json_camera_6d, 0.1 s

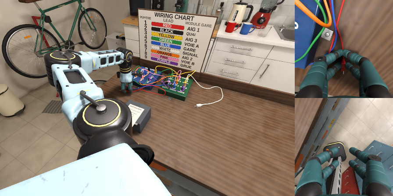R 431 387 85, 0 72 69, 18 68 -71, 25, tips 19 -20 131, 19 20 131, -19 20 131, -19 -20 131. L -117 -48 804, -1 72 69, -2 69 -72, 0, tips 19 2 130, 19 -8 131, -19 -12 131, -19 9 130. Base. Head 66 44. Camera 535, 0 -72 -69
{"right": {"position": [0.431, 0.387, 0.085], "rotation": [0.983, -0.127, 0.132, 0.183, 0.678, -0.712], "gripper": 0.025, "thumb": [0.019, -0.020, 0.131], "index": [0.019, 0.020, 0.131], "middle": [-0.019, 0.020, 0.131], "ring": [-0.019, -0.020, 0.131]}, "left": {"position": [-0.117, -0.048, 0.804], "rotation": [1.000, 0.020, -0.002, -0.015, 0.690, -0.724], "gripper": 0.000, "thumb": [0.019, 0.002, 0.130], "index": [0.019, -0.008, 0.131], "middle": [-0.019, -0.012, 0.131], "ring": [-0.019, 0.009, 0.130]}, "base": [0.000, 0.000, 0.000], "head": [1.156, 0.760]}

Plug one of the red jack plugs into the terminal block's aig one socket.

{"right": {"position": [0.431, 0.387, 0.086], "rotation": [0.983, -0.127, 0.133, 0.183, 0.677, -0.712], "gripper": 0.025, "thumb": [0.019, -0.021, 0.131], "index": [0.019, 0.021, 0.130], "middle": [-0.019, 0.021, 0.131], "ring": [-0.019, -0.021, 0.131]}, "left": {"position": [-0.116, -0.052, 0.799], "rotation": [1.000, 0.021, -0.001, -0.015, 0.690, -0.724], "gripper": 0.000, "thumb": [0.019, -0.021, 0.115], "index": [0.019, 0.028, 0.105], "middle": [-0.019, 0.024, 0.107], "ring": [-0.019, -0.024, 0.107]}, "base": [0.000, 0.000, 0.000], "head": [1.154, 0.760]}
